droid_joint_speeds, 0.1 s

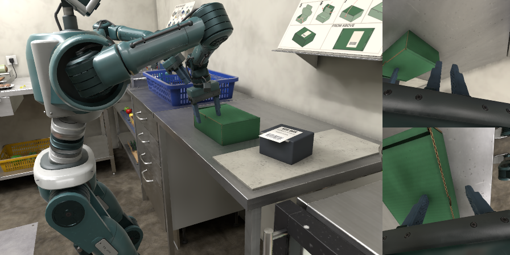R joints 110 14 -116 100 -84 65 -8, 452 -15 82, 18 1 -98, -98 -1 -18, 73. L joints 129 63 -124 125 -98 55 17, 468 219 181, 52 -20 -83, 67 70 25, 18. Torso joints 429. Base. Camera 3 -959 402, 35 88 -33, 92 -39 -4

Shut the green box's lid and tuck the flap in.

[0.40, 0.50, 0.07, 0.55, -0.13, 0.05, 0.00, 0.46, 0.02, 0.00, 0.01, 0.03, -0.01, 0.02, 0.04, 0.83, -0.001, 0.000, 0.000, 0.00]
